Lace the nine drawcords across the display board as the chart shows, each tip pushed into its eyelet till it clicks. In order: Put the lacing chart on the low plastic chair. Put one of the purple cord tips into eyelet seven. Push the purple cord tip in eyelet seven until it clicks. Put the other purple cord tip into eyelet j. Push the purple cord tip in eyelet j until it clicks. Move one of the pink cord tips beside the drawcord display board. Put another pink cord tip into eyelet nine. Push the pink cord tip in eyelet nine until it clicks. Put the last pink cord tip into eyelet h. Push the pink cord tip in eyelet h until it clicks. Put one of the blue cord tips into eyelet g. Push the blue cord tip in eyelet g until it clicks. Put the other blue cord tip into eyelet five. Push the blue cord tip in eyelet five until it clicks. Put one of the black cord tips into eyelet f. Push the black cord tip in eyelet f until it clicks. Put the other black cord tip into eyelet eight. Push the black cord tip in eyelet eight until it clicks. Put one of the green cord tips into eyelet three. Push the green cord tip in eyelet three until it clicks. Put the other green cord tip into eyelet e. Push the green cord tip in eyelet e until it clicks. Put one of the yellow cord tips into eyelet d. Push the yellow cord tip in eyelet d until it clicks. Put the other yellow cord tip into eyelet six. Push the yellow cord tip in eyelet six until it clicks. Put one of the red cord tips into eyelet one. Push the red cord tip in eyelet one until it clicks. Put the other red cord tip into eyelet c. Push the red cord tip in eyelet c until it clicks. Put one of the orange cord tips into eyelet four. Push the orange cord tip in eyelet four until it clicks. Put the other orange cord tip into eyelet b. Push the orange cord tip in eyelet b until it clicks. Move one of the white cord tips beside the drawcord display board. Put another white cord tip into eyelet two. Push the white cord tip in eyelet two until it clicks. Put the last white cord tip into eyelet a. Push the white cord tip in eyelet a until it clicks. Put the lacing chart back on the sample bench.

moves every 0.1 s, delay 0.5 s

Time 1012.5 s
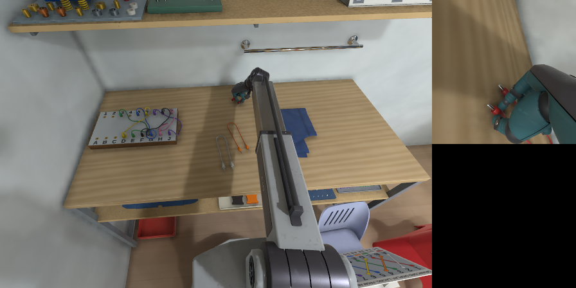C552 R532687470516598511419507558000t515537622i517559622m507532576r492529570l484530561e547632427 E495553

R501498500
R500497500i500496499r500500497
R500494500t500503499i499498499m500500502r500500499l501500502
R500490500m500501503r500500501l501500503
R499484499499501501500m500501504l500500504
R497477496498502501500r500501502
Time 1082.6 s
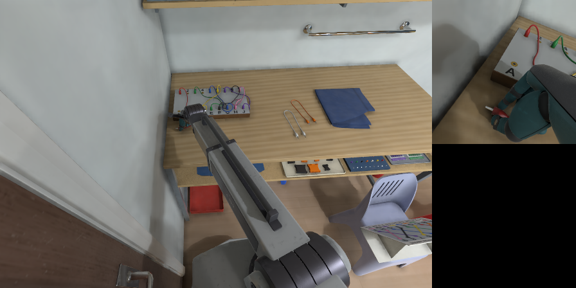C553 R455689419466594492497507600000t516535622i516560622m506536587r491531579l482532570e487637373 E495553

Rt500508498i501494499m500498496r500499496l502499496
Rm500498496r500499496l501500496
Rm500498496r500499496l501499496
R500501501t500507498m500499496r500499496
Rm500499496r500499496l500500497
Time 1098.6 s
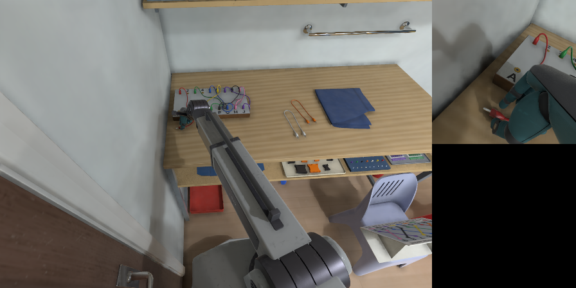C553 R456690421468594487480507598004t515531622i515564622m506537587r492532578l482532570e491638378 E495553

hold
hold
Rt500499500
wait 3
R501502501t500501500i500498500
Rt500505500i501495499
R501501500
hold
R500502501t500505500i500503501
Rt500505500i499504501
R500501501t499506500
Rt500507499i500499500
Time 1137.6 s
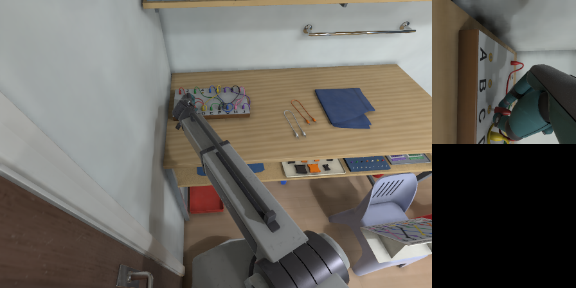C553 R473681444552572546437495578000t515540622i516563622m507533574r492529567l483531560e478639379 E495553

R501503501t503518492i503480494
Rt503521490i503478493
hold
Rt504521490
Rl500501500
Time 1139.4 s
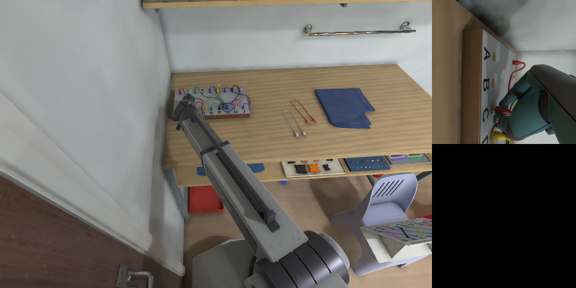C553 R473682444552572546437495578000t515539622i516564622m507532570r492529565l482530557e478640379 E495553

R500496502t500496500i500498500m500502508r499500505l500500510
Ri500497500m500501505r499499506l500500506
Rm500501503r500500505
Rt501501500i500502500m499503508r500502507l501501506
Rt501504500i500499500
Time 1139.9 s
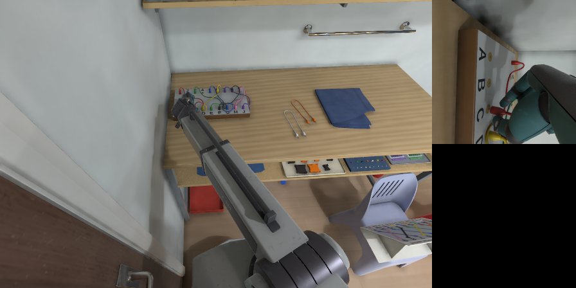C553 R473679444554572544437499578000t515534622i515567622m507532572r492529566l482531558e477637381 E495553

Ri501497499
Rt500504501i500497500
Rt500503500
Rt500503500i500502500
Rt500504500i500499500
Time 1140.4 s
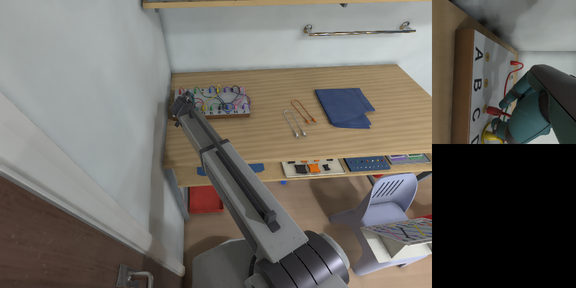C553 R473679445554572544437500578003t515532622i515565623m506535584r492530576l482531568e477636381 E495553

Rt500504500i501496499
Rt500504500
Rt500504500
Rt500504498i499502500r500500499
Rt501510495i500495499m500498496r500499496l501500498
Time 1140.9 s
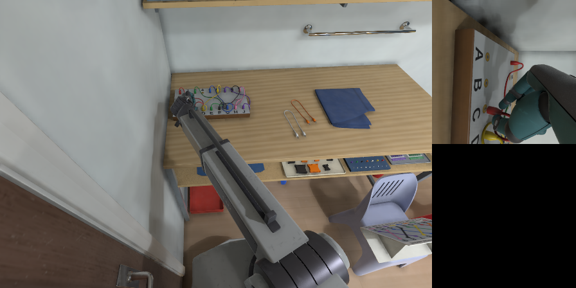C553 R473679445554572544437500578000t515537622i516564622m506537587r492531579l482532570e477636381 E495553

Rt501512494i501493498l501499496
R502500500i501491498m501498496r500499496l502499496
Ri502491498m501498496r500499496l502499496
Ri502490498m501498496r500499496l502499496
R501501500m500498496r500499496l501499496
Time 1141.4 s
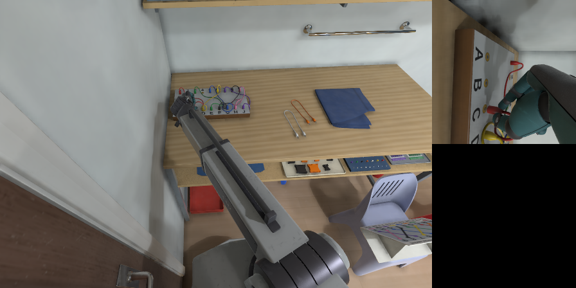C553 R473679445554572544437500578000t515540622i516562622m506537587r492531579l482532570e477636381 E495553

Rt500510496i501489497m500498496r500499496l501499496
R501502500t501515495i502485496m500498496r500499496
R501503501t502520492i503483495m500498496r500499496l500500498
R502504501t502522490i503481493m500499496r500499496
R502504500t503527487i504477491r500499496l500501499
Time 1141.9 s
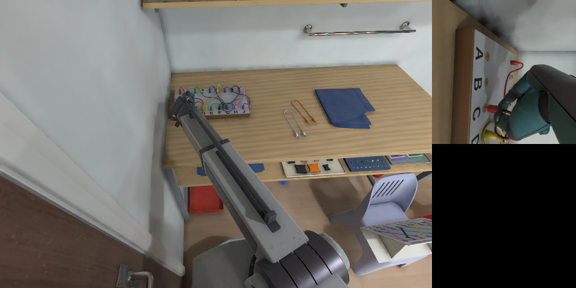C553 R473679444554572544437500578000t516542621i516561622m507536584r492530573l484530564e477636381 E495553

R502505500t504528486i504475490m501499496r500499496l500501499
Rm501499496r500500496l500501499
R502506501l500501499
hold
R502507501
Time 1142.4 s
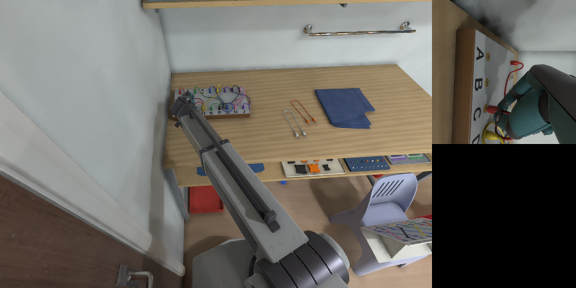C553 R473679444554571544437499578000t515542621i516560622m506535582r492528568l484530560e477637381 E495553

R502508501m500499496r499501498l501500500
hold
R502505501
R502505501m500499496r500500498
hold
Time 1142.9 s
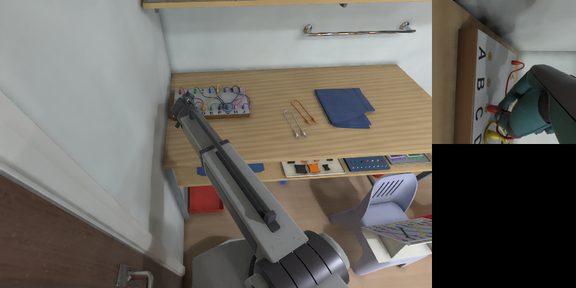C553 R472678443555571544438499578000t515543621i516560622m507536581r492528565l483531557e476636379 E495553

Rm500499496
Rl500500501
R502502501t503517491i503480494m500499500r499500502l500500502
R502500501t502501498i501493499m500500505r500499505l500501509
R502500501t501489500i500502500m500500509r499501509l500500510
R502499501t500487501i499504501l500501511
R500495499t500487501m500501506r500501505
R498490497t500494500m500501504r500501503l500502505
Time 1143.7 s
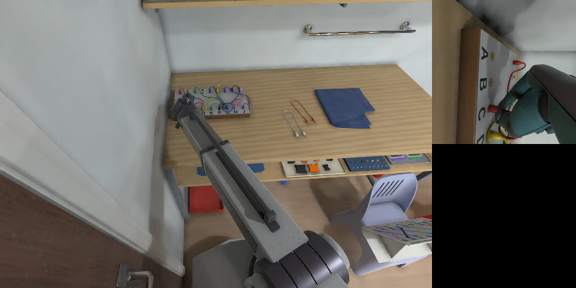C553 R472679443555571544438499579000t515544621i516561622m506536575r492529564l483531557e476636379 E495553

R499482495500498500500t500499500r500501502l500501502
R505476495499497501500r500501502l500501502
R522477497498494502500r500501501
R538481500497490502500i500499500
R549489501497488502500
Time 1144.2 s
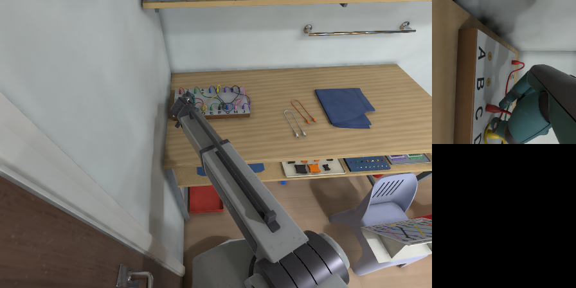C553 R473678443554572544437500578005t515530622i515565623m506536585r492530576l482531568e477636380 E495553

R552494502497488502500
R554496501497488502500
R554497499497488502500
R554497498496488501500
R553497497496488501500
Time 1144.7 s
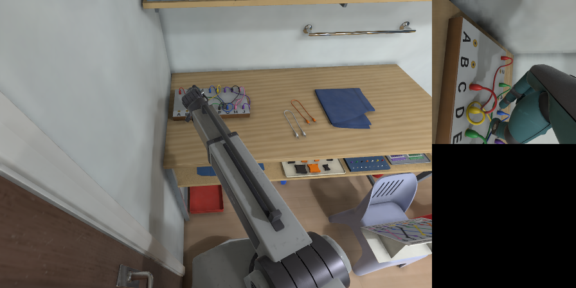C553 R486668442545575548427501568004t515531622i515564622m506536587r492531578l482532570e495625378 E495553

R553497497496489501500
R553498496496489501500
R552498496496489501500
R552498495496489500500
R553498495496489500500
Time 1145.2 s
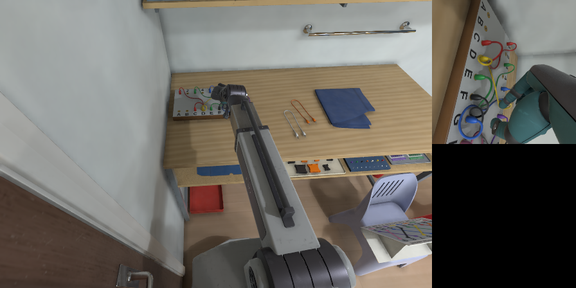C553 R515666441531579552413502549004t515531622i515564622m506536587r492531578l482532570e527622379 E495553

R553497495496489500500
R552497495495489500500
R552498494495489500500
R552499494495489499500
R552499494495488499500
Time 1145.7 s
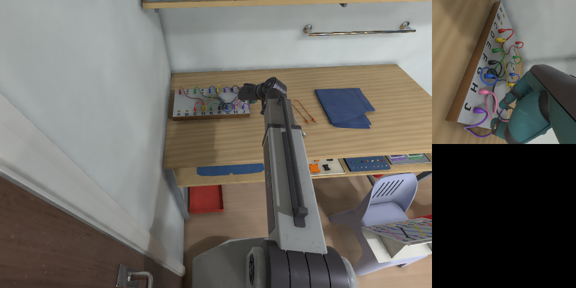C553 R543664438518583553404503529004t515531622i515564622m506536587r492531578l482532570e558619382 E495553

R552498493495488499500
R552498492495489498500
R551498491495489498500
R550498490495489498500
R550498488495489498500
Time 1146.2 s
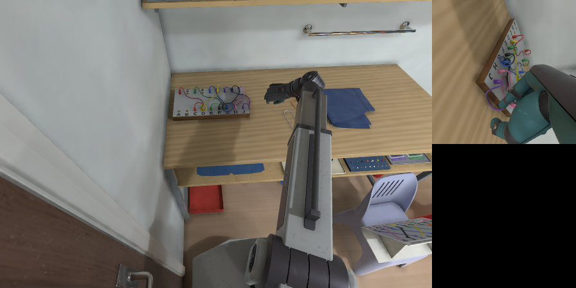C553 R574663434505587549400504505004t515531622i515564622m506536587r492531578l482532570e587616387 E495553

R550500486495489498500
R547505487495489498500
R542511489496490497500
R529519494496493498500
R516524500497496498500
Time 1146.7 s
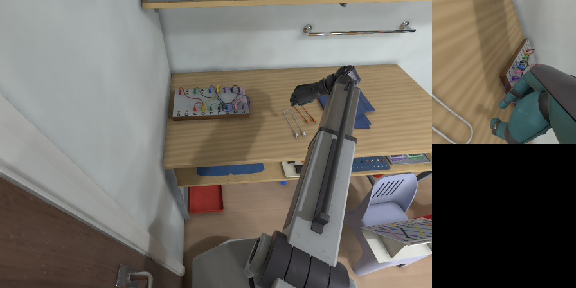C553 R598661428498590544401505485004t515531622i515564622m506536587r492531578l482532570e614613392 E495553

R506521503
R501515502
R499508501
hold
hold
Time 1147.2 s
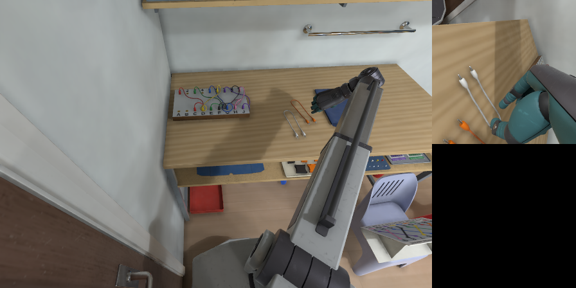C553 R617668423494592539405506469004t515531622i515564622m506536587r492531578l482532570e631618395 E495553

R500500501
hold
hold
R499500501
hold
hold
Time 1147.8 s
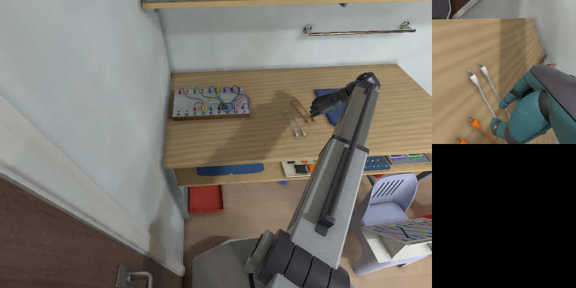C553 R617672423494592538405507469004t515531622i515564622m506536587r492531578l482532570e631622395 E495553

R499500500
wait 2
R500508505
R500517509
R499526512
R499530514
R500528513
R500523510
R499515505500501500500
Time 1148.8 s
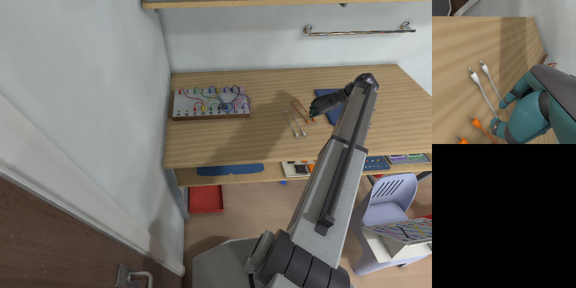C553 R617676425494592538405507469004t515531622i515564622m506536587r492531578l482532570e631625397 E495553

R499509502
hold
R500501501
hold
hold
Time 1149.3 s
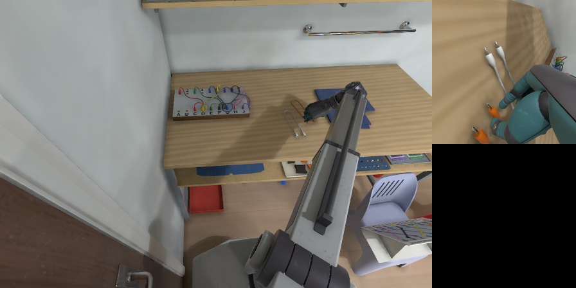C553 R617690431494592538405507470004t515531622i515564622m506536587r492531578l482532570e632637403 E495553

hold
Ri500501500
R500501501
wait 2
R499502501
Rt500502500i500498500
Rt500505500i501495499
hold
Rt500505500
Rt500504500i500501500
Rt500504500i500502501
Rt500500499i500503501
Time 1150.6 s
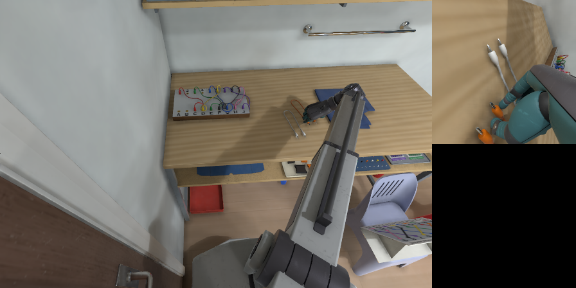C553 R617690431494592538405506470002t515532622i516563622m506536587r492531578l482532570e632637403 E495553

Rt500501500i499506501
Rt501505498i500501500m500499499r500500499l501500500
Rt501509497i500498499m500498496r500499496l501499496
Rt501510497i501496499l502499496
R500501500m500498496r500499496
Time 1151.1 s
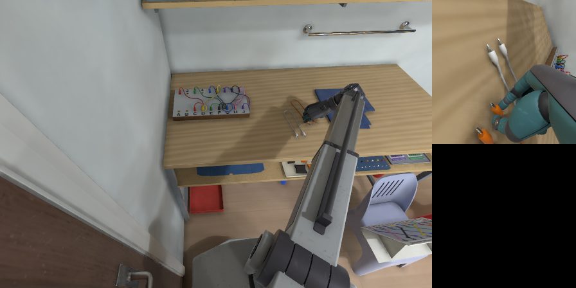C553 R617690431494592538405507470000t515537622i516562622m506536587r492531578l482532570e632637403 E495553

Rt500507498m500498496r500499496l502500496
Rm500498496r500499496l501499496
Rm500498496r500499496
Rm501498496r500499496l501500497
Rm501499496r500499496
hold
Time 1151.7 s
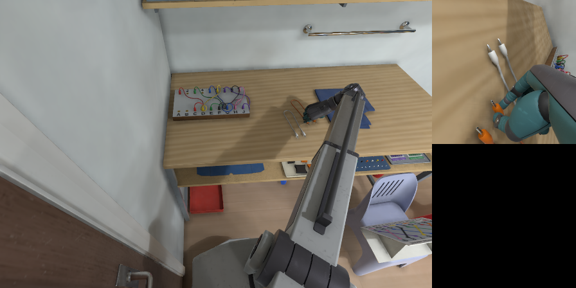C553 R617690431494592538405507470000t515540621i516563622m506535583r492530573l483531565e632637403 E495553

Rm500499496r500500496l500500498
R500500501
Rt500506498m500499496
R499499500t500505499m500499496
R499497500t500503500i500497500r499501499l500500502
R500495500m500500499r499501501l500501503
R500490501t500503499m500500501r499501502l500501504
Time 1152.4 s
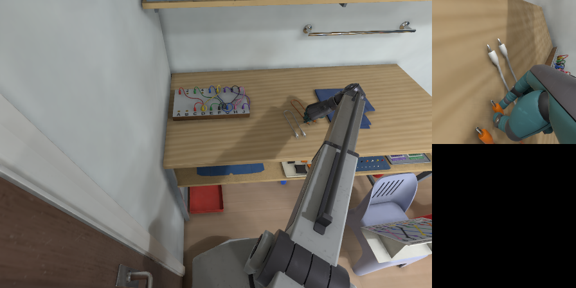C553 R617690431494592538405507470000t515540621i516563622m507534579r492529567l483531559e632637403 E495553

R500484501499501500500t500505498i500496499
R500478500499504500500
R500475500500507501500
R501473500501511502500
R501473501502514503500
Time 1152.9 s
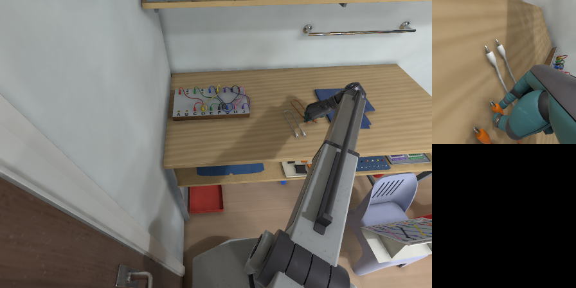C553 R617688431495592538405507470000t515540622i516563622m507533576r492530568l483531560e632635403 E495553

R501475501503515503500
R502476500505515502500
R502478499506515502500
R501479499506515502500
R501481500506515502500
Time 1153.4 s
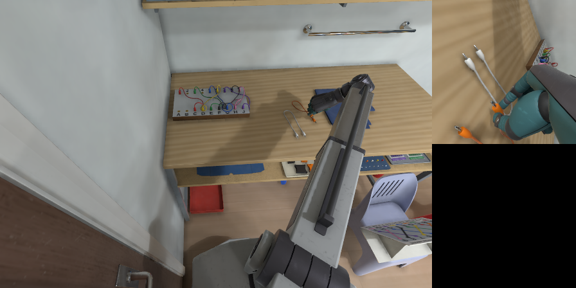C553 R618674431499592539401504486000t515540622i516563622m507533577r491530570l483531562e631624398 E495553

R501481501505515501500
R501480501502515501500
R501480501499515502500
R501480502497515504500
R501480502496515505500
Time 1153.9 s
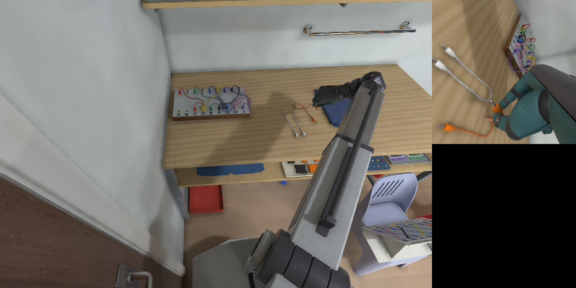C553 R619662431508588547401500515000t515540622i516563622m507533577r491530570l483531562e629616386 E495553

R502480502494515505500
R502480502494515505500
R502479502494515506500
R502480502495515506500
R502480502495514507500
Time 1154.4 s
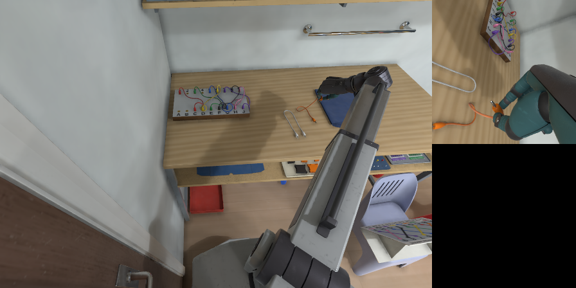C553 R620651431516590541410496543000t515540622i516563622m507533577r491530570l483531562e624606381 E495553

R502480502495514507500
R503479502496514507500
R503479502497514507500
R503478502497514508500
R502479501496514510500
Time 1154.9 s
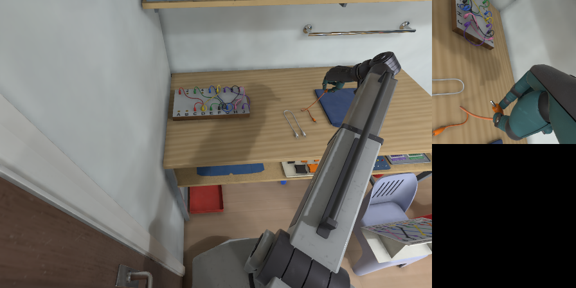C553 R621640432514595526427493567000t515540622i516563622m507533577r491530570l483531562e623596382 E495553

R503480501495513511500
R503480502496512512500
R503482502496510513500
R503482501496509514500
R503482501496509515500
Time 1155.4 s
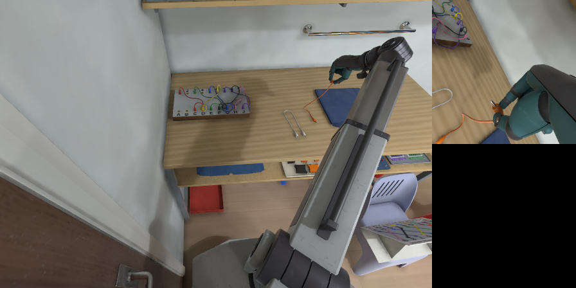C553 R623628432505599516449489585000t515540622i516563622m507533577r491530570l483531562e624586382 E495553

R503484501497508516500
R503484501498508516500
R503483501498508516500
R503482501498508516500
R503481500499508516500
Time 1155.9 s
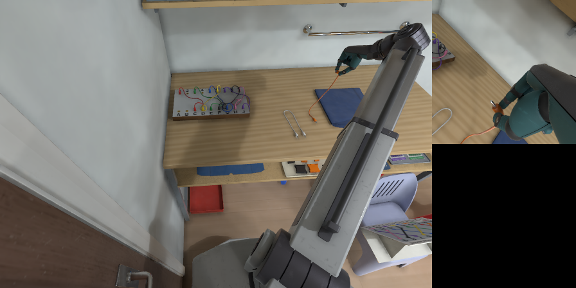C553 R624617432482598509471486595000t515540622i516563622m507533577r491530570l483531562e630578383 E495553

R502479500500508516500
R501477500501509516500
R501472500502511515500
R499468499503511513500
R494466500503512511500
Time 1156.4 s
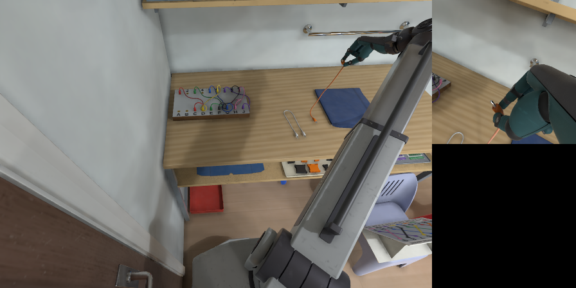C553 R625607432455588510491484598000t515540622i516563622m507533577r491530570l483531562e638575381 E495553

R491468501503511508500
R493481501502507504500
R497494501
hold
hold
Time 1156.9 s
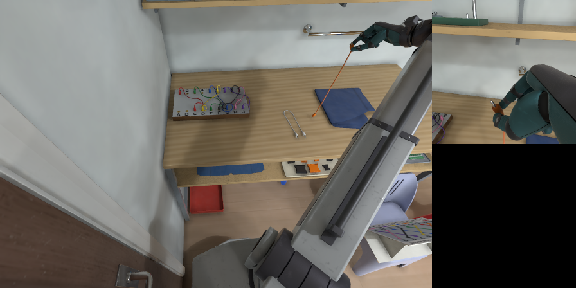C553 R624591432437573525515481597000t515540622i516563622m507533577r491530570l483531562e638569375 E495553

R500500501500500501500
R495496501501501501500
R485490502501504502500
R477488503501504502500
R473493503501503501500
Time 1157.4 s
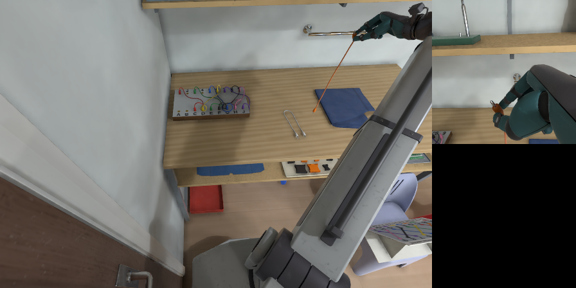C553 R622586432436571530522480595000t515540622i516563622m507533577r491530570l483531562e635566373 E495553

R469497504
R465499504500500501500
R461500503
R457500503
R452500503
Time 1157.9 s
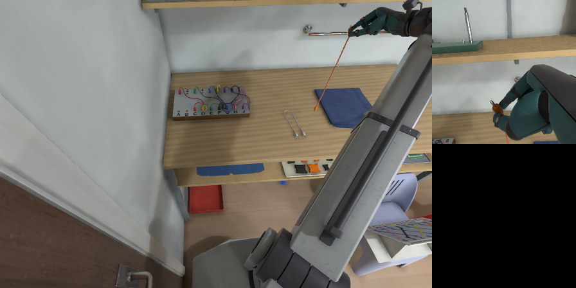C553 R614582433435568534527479594000t515540622i516563622m507533577r491530570l483531562e626564372 E495553

R450500502
R449500501
R448500500
R448500499t499506498i501494499m500500501l501500502
R449500498t499507498l501500501
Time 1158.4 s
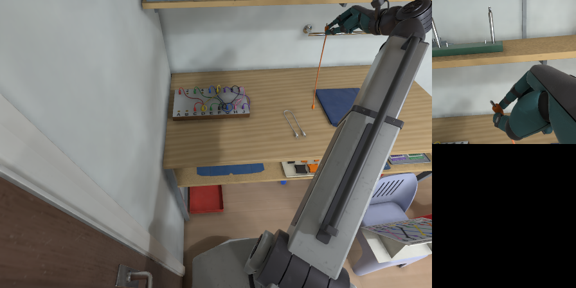C553 R591581435435568534528479594000t515540622i516563622m507533577r491530570l483531562e607565372 E495553

R449500497i501493499m500500499r500500498l501500500
R449500497t500508497i501492498m500499498r500500496l501500499
R449500497t501508497m500499497l501500498
R449500496t501509497r500500496
R450500495m500499497r500500496
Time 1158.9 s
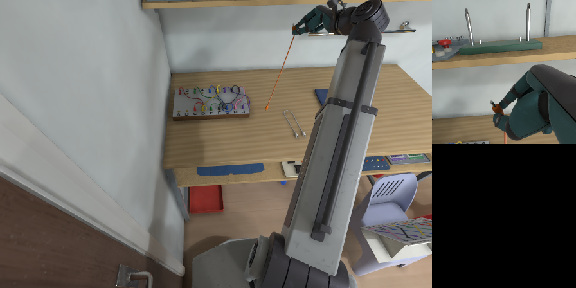C553 R563581434435568534528479594000t514540622i516563622m507534577r491530570l483531562e582565369 E495553

R450500495
R450500495
R449500494
R449500493
R450500493
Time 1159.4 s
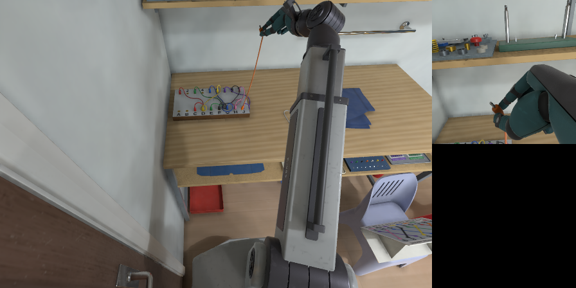C553 R535581432435568535528479594000t514540622i516562622m506533575r492530567l483531559e558566366 E495553

R451500492
R451500491
R451500490
R452500489
R454500489
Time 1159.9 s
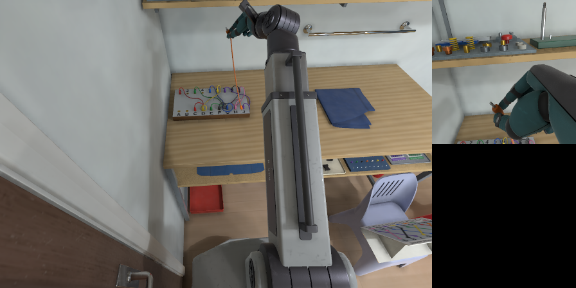C553 R503581427436568535528479594000t514540622i516562622m506533574r492530566l483531559e535566362 E495553

R457501489
R461501490
R465500490t502509497i501493499l501500500
R470500491
R475500493
